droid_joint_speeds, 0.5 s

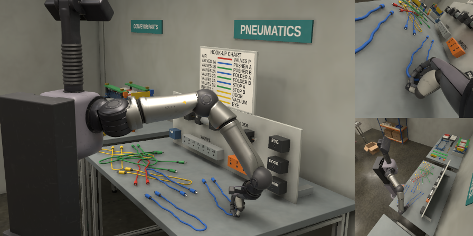R joints 110 47 -43 77 -115 75 38, 286 -476 851, -14 17 -98, 76 65 0, 0, tips 15 30 91, 16 43 92, 6 37 54, -8 34 49. Torso joints 824. Base. Camera -916 -951 1488, 84 49 -23, 50 -86 1

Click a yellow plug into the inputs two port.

[0.10, -0.05, -0.11, 0.06, 0.00, 0.05, 0.00, 1.00, -0.006, -0.022, 0.021, -0.006, 0.017, 0.023, 0.000, 0.003, -0.004, 0.000, 0.003, -0.004, 0.000, 0.000, 0.000, 0.000]
